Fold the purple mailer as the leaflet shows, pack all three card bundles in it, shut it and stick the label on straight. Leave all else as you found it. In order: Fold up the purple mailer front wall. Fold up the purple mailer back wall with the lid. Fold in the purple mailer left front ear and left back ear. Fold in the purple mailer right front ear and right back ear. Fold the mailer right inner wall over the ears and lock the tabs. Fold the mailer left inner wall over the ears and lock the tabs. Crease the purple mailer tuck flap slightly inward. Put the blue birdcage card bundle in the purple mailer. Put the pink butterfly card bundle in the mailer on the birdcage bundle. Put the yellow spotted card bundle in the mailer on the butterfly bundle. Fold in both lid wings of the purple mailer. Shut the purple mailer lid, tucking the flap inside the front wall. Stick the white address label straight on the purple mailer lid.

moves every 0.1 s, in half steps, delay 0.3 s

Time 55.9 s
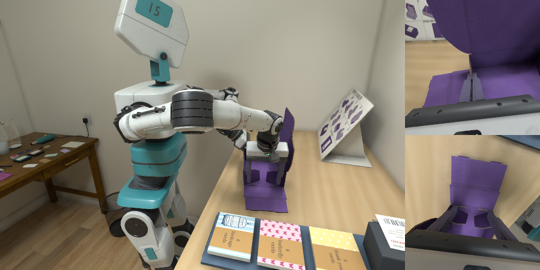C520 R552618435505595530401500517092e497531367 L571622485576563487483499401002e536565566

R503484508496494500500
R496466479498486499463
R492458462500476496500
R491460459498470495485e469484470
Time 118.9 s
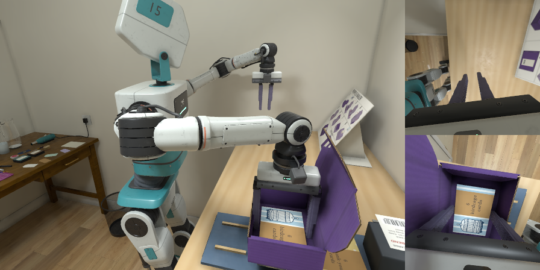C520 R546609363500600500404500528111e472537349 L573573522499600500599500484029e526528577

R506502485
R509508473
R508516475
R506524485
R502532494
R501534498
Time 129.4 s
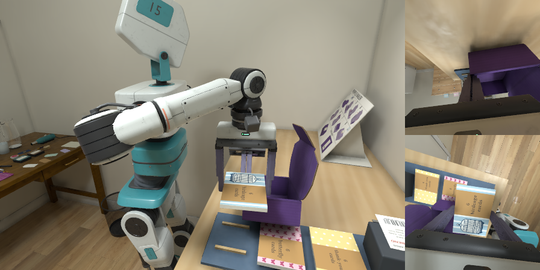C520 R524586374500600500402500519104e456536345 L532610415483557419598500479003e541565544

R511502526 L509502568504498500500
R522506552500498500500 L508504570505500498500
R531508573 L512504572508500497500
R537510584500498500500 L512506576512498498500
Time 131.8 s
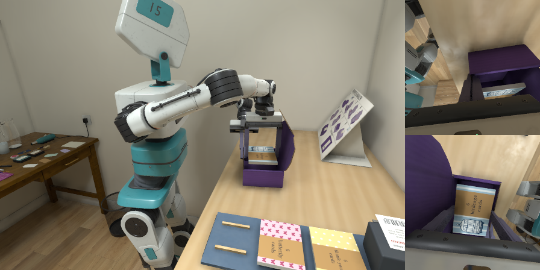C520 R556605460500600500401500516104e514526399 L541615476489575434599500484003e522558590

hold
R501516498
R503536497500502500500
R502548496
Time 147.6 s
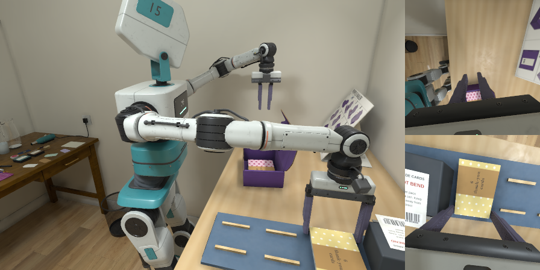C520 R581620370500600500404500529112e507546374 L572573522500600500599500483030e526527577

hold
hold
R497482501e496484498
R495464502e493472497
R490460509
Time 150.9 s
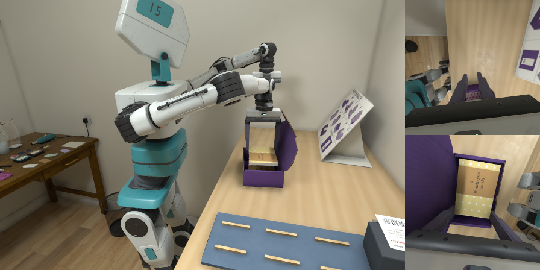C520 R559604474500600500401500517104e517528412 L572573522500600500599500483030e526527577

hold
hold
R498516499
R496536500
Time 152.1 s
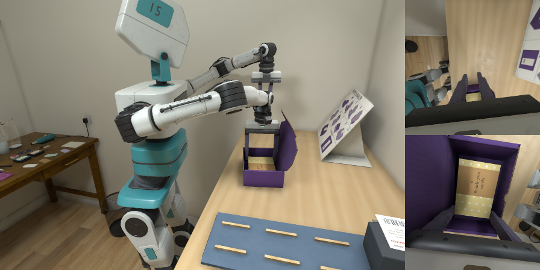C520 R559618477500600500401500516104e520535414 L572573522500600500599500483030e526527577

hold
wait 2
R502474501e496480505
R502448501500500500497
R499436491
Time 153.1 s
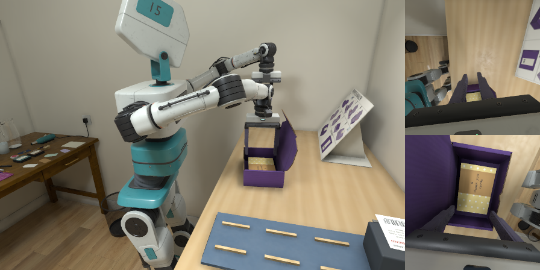C520 R559609476500600500401500517105e518529414 L572573522500600500599500483030e526527577

R490486407499500502489 L535542445488498514505
R490486407 L536544443488498514500
R490486407499500502490 L534540443490498513500
R490486407e462492435 L528534451491498511500
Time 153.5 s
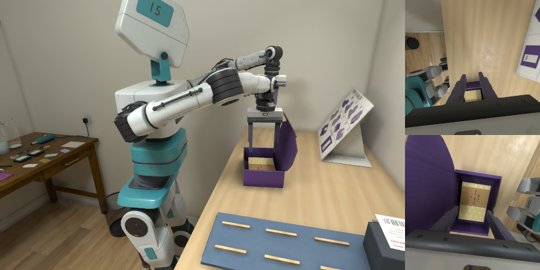C520 R558601464501600501401501517085e514525400 L575576517495600497598504483038e530529571

R490486407499500502489 L521526463493500508500
R489484409 L513514484
R491484410500500500493 L504504495498500499503
R501484418501502503500
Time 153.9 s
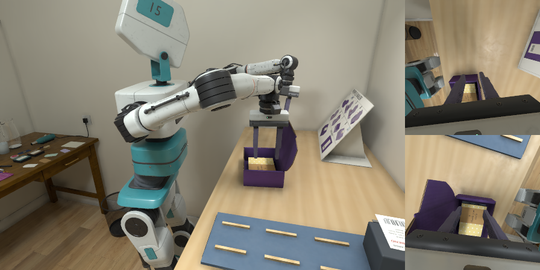C520 R556598440500600501401500517064e506524384 L584586504482598488597516484043e537535557

R519482432506502507500
R547478459514502512500
R568476480522502515500 L502500501
R567478495520502515500
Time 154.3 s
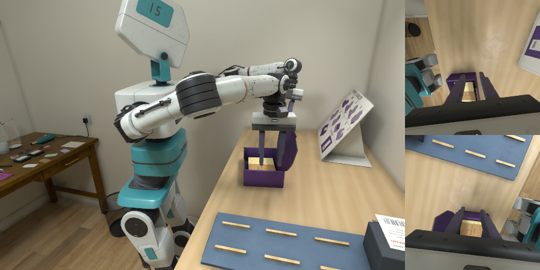C520 R554594421500600502401499517046e498525371 L585588501481597486597517483043e538537554

R555482498515502510500
R530490499509502506500
R511498500
hold
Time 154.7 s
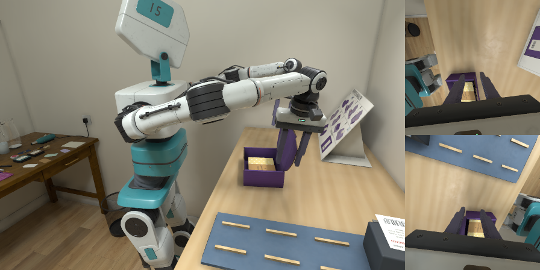C520 R567589415489598516402486517046e504529377 L585588501481597486597516483046e538537554

hold
R506500511500500500494 L503500488501498503494
R512500524501498503488 L504500474500498504489
R512500533 L500502468500500504500
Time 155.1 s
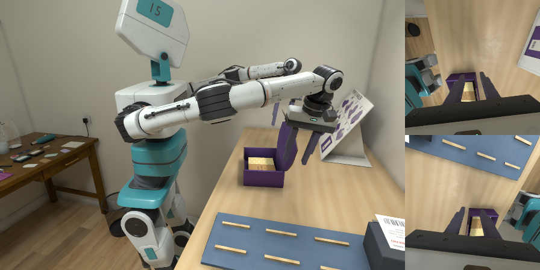C520 R571588415486597520403483517046e508531381 L585588501481597486597516483046e538536554

R510500534499500502484 L498500469501500503484
R507500531500500500500 L495498470
R505500526 L495500474
R502500516 L497500486
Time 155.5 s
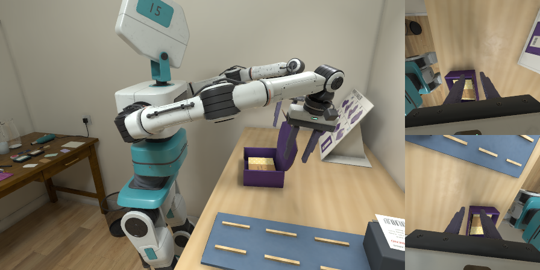C520 R573588419485597520403481516038e511532386 L586588497479597486597519484045e539537548

hold
hold
R500500500500500500470 L500500500500500500470
hold
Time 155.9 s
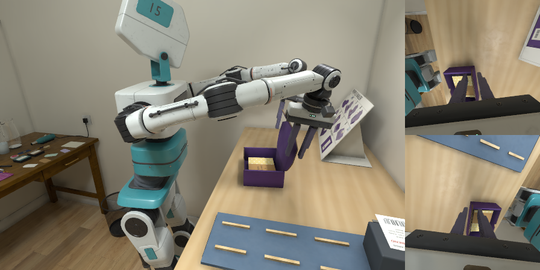C520 R573588425485597520403481516030e512532389 L585588492478597486597519484030e539537544

hold
hold
hold
hold
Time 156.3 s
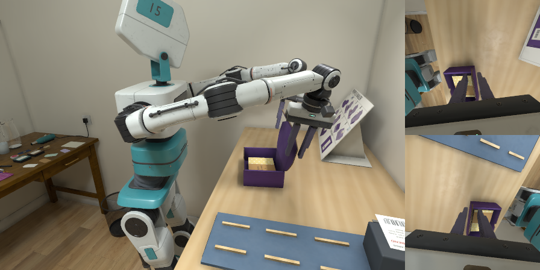C520 R574588425485597520403481516030e513532389 L585588492479597486597519484024e539537544

hold
hold
R491500501498508488500e475478462 L493500501498492488500
R481498503496518479500 L481498503498482478500
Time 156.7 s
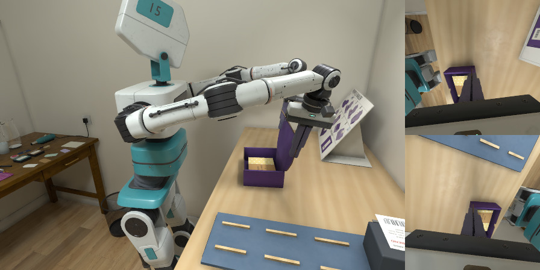C520 R573588425484597520403481516002e513532390 L585588492479597486597519484002e539537544

R476498505495528481500 L475500503498474480500
R480500507496534488500 L478502502499468487500
R483502506497536490500 L481502499499464491500
R483502506497536490500 L481502499497464490500
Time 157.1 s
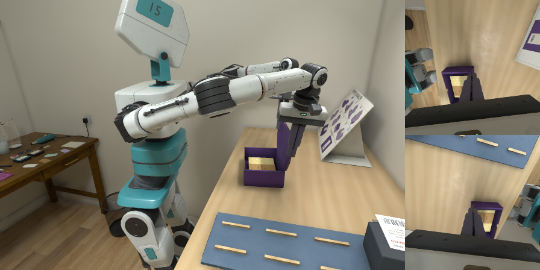C520 R571588426496598518404491525002e507528382 L582588492491598485599508493002e538535553

R486502507499536491500 L484502498497464490500e485486533
R488502508499536491500 L486504497497464492500
R490504509501536492500 L487504495495464491500
R490504509502536490500 L488504493495464491500
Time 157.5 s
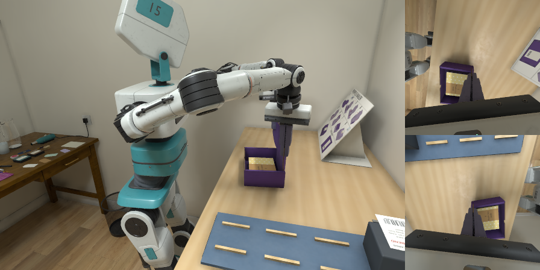C520 R566588427509598515414500550002e500524374 L577588492504599483598499519002e534533564

R492504510502536490500 L490506492495464491500
R494504510502536490500 L490506492495464491500
R494504510502536490500 L492506493493464491500
R496506509505536489500 L493506491491466490500
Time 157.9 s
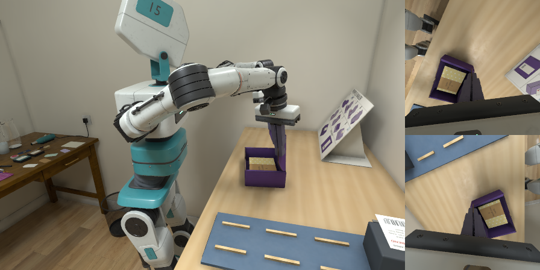C520 R564588429520597511431506572002e495520371 L574588492515597484589494545002e531531569

R498506510505536489500e492478510 L496508490491466490500
R500506511505536489500 L498508488490466492500
R502506512505536489500 L498508488490466492500
R502506512505534489500 L498508488489464491500e499490493
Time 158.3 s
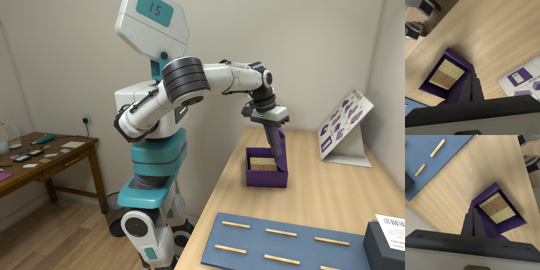C520 R562589431531595506454509588002e492517371 L572589490527595485573490568002e530529571

R502506512506534490500 L498508488489464491500e499488491
R502506512507534488500 L498508488489466489500
R504508510508534486500 L503510488487468488500
R506508511508534486500 L505510487486468488500
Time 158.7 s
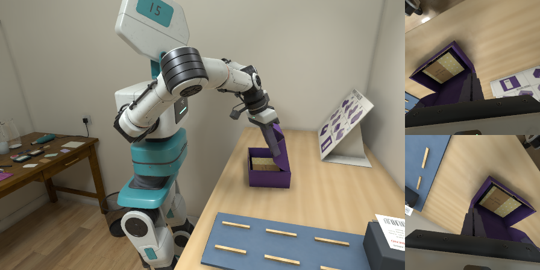C520 R562590433540592500480508598002e491512374 L571590488537592487551491585002e529527570

R509508510508532486500 L505510487485468490500
R510510508509530484500 L505512487486470488500
R509514504505524478500e511488531 L508516490487478480500
R510520502499516470500 L511522494488486471500
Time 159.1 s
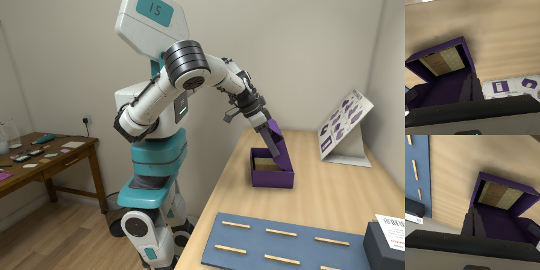C520 R563592436549587494506503600002e492509378 L571592485548587490527496596002e530526567

R511524500496508466500 L512526496490494466500
R512524498494504467500 L512528498493498465500e512518486
R510524496493502469500 L512528498494500467500e514522482
R510522497494502472500 L512524498494500472500e515528480
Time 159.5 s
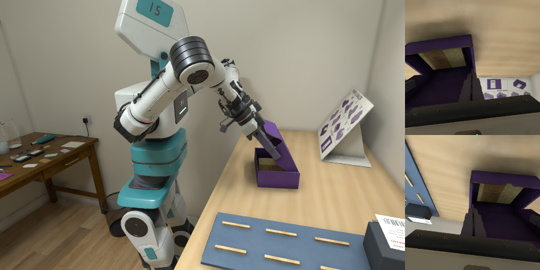C520 R565595437562578489520497598002e495507384 L573595484562578490513501599002e532527564

R506512500496502483500 L507516499496500483500
hold
hold
L500502500499500502518
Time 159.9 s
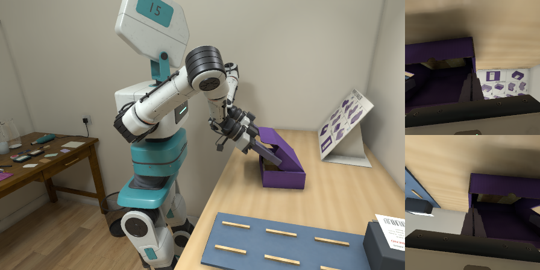C520 R567601436581558486520496598002e502512389 L575600483581558487513503599002e535532560

hold
hold
hold
L497498501
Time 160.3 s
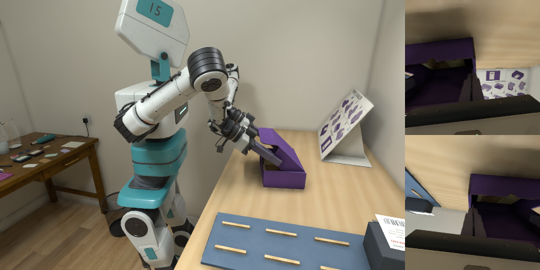C520 R567600436581557485520496598002e503513390 L575600483581557487513504599002e536533559

L481486505503492499500
L462474508503484499500
L461474510502484501500
L472480517500486500500
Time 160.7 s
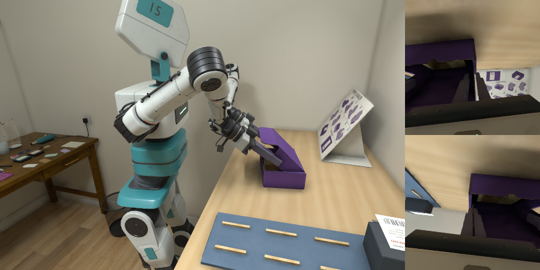C520 R567600436580558485521496598002e503513390 L574600483581558488512504599020e536533560

L490490530500490500500
L502496542e488492536
L510496545504502502500e482488551
R500500500 L509492536507508505503
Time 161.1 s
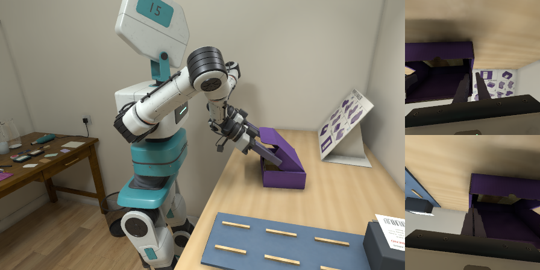C520 R567600436580558485521496598002e503513390 L567595486582557497502503600020e536530554

L507484520513516510500
L504478506518522514504
L503474499519526516500
L503472499519526516500
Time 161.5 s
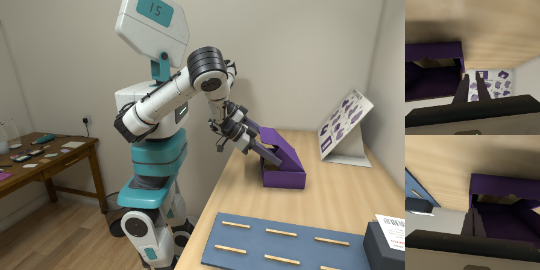C520 R567600436580558485521496598002e503513390 L568594494581559497503500600020e532528564

L501472498519526516500
L501472498522526515503
L501472498522528515500
L503472499521528517500
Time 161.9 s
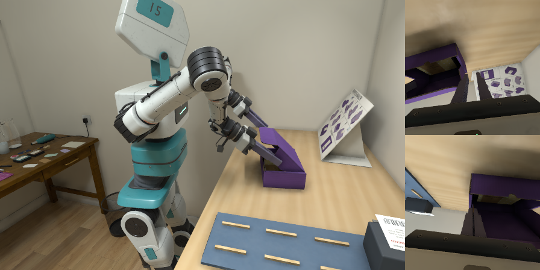C520 R567601436580558485521496598002e503513390 L569588495571570492525486596024e526523573

L502472501519526516500
L501474498520526515503e493482495
L499478493521528513500e497482486
L497482486521530513500
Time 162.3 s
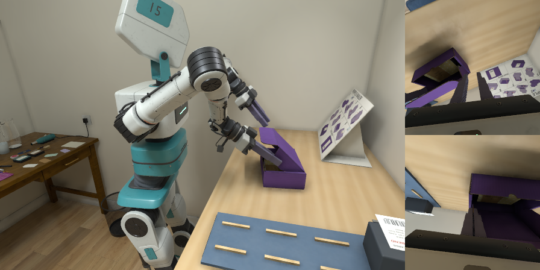C520 R567601436580558485521496598002e503513390 L569582495560580490546476585027e523520576

L496488479519530512500
L496494472516532509503
L495498465515534506500
L494500463517534505500
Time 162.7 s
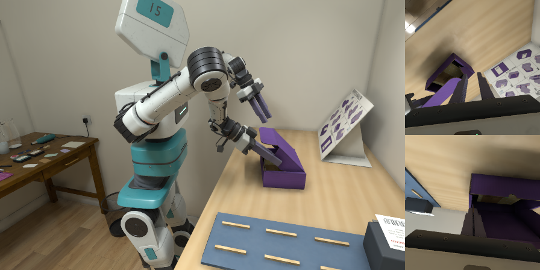C520 R567601436580558485521496598002e503513390 L569577493549587491566470569030e522517573

L494500461517532505500
L492500460515532506503
L494502463515534506500
L494502463515534506500
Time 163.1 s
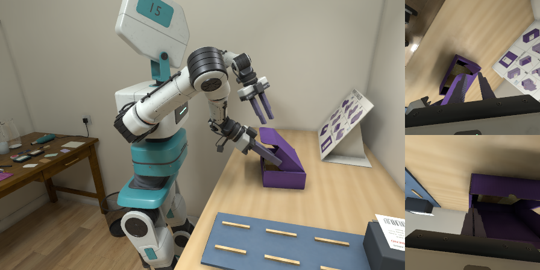C520 R567601436580558485521496598002e503513390 L568576486542590490581467549033e525516566

L494500463513534505500
L494500463515532506500
L493500465515532506500
L494500463513532505503
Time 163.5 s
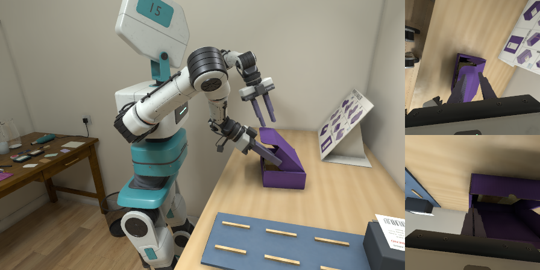C520 R567601436580558485521496598002e503513390 L566577476535593491593467519036e529516557

L495506470511528505500
L495512476509522504500e502498468
L497520486506512502500e503502482
L500526496503504499500
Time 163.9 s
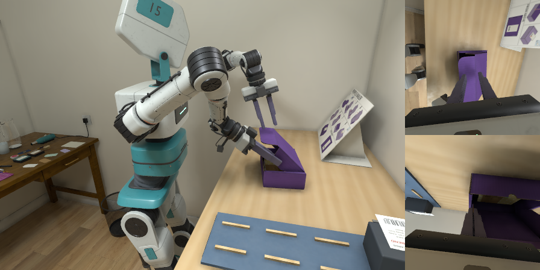C520 R567601436580558485521497598002e503513390 L565577469529595494595470495036e531516547

L500520500
hold
hold
hold
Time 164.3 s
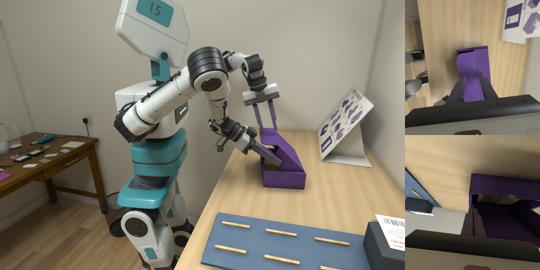C520 R567601436580558485521497598002e503513390 L564581466527596496595473483039e532517543

hold
R500500500501500498518
hold
hold
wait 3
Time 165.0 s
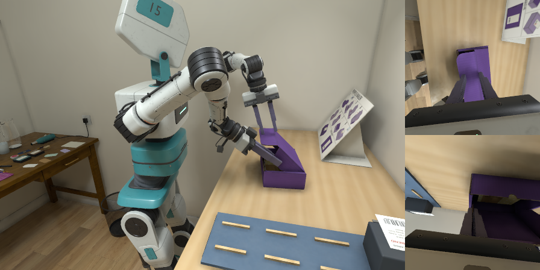C520 R567601436580558485521496598005e503513390 L564582466527596496595472484039e532518543

R490492503499504502500
R472480504499512502500
R461474506498516499500
R462476502498516499500e496478531
R474484489499512502500e490482513
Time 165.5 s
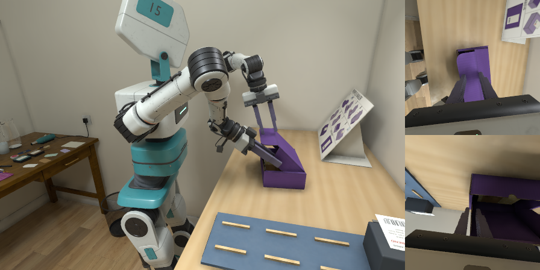C520 R566600436580558484522496598020e503513391 L564581466527596496595472484039e532517543

R485492474e486490486
R492496462e480494464
R497498455e474498453
R505496461504496506496e464498444
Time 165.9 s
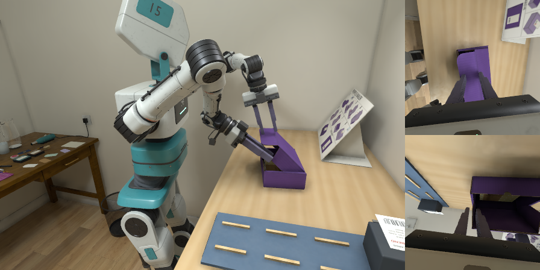C520 R559595436578557475532497595020e503509395 L564581466527596495595472484039e532518543

R516488472507494514500e456502433
R526482483510490519491e453510429
R533476488512486524500e453522425
R537472489515484526491e458528433
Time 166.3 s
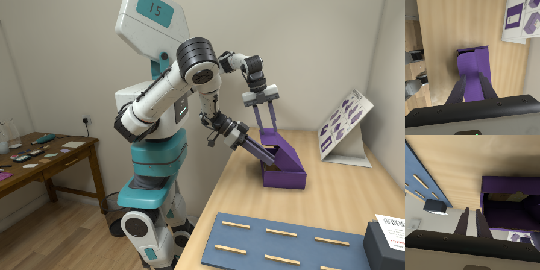C520 R558595429578558475532497595020e497508386 L564582466527596496595472484039e532518543

R539472490515484526500e469522455
R540476497515482526494e486514477
R542480504515484526500e507514494
R544492520515486526500e530516512
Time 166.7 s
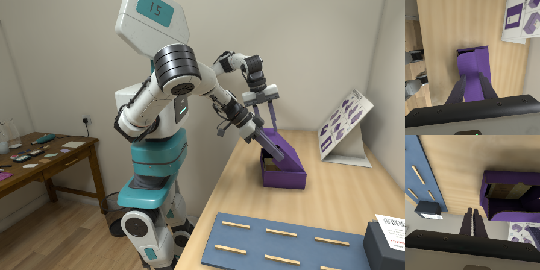C520 R564590425569571487525494597006e487512370 L564582466527596496595472484039e532517543

R546510540515488526500
R548522556514490523500 L500500500499500493500
R549530565514494519500 L500502500497500481500
R549534570515496517500 L499502502494500472500
